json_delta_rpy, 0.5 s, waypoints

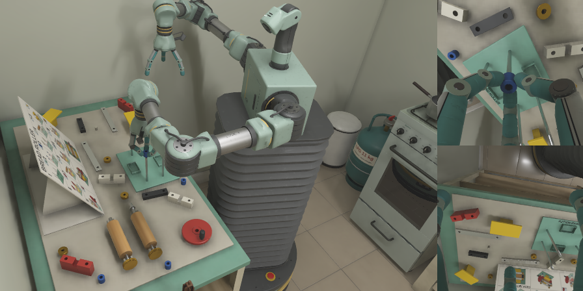R 399 -299 1099, 0 0 -100, 0 100 0, 142, tips 0 -82 147, 71 41 147, -71 41 147. L 487 94 982, 0 3 -100, 94 35 1, 13, tips 0 14 146, 14 -8 146, -12 -7 146. Base. Camera 480 1108 1847, -19 -75 -63, -98 17 9

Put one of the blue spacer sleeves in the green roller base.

{"right": {"position": {"x": 0.5, "y": -0.8, "z": 0.9}, "rotation": {"roll": -0.1, "pitch": 0.0, "yaw": 0.0}}, "left": {"position": {"x": 0.0, "y": 0.0, "z": -14.0}, "grip": 0.00, "thumb": {"thumb_x": 0.0, "thumb_y": -11.3, "thumb_z": -5.4}, "index": {"index_x": -16.3, "index_y": 8.8, "index_z": -8.4}, "middle": {"middle_x": 16.6, "middle_y": 6.6, "middle_z": -9.0}}, "base": {"forward": 0.0, "left": 0.1, "turn_left": 0.0}}
